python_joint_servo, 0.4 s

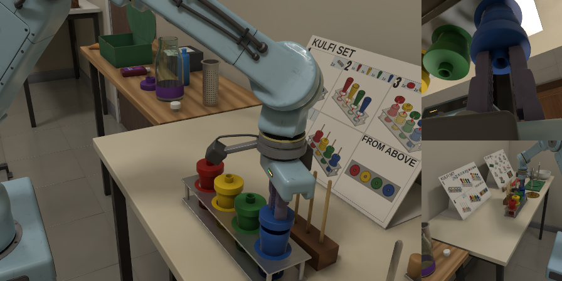R joints 38 33 1 90 -19 67 -39, 492 -332 131, 0 0 -100, -27 -96 0, 15. Torso joints 455. Camera 155 -761 496, 42 80 -44, 89 -46 1
arm.servo_j([0.670, 0.571, 0.022, 1.575, -0.333, 1.167, -0.688])
arm.gripper.move(0.015)
torso.move(0.455)

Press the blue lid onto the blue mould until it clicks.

arm.servo_j([0.672, 0.583, 0.022, 1.593, -0.322, 1.132, -0.678])
arm.gripper.move(0.010)
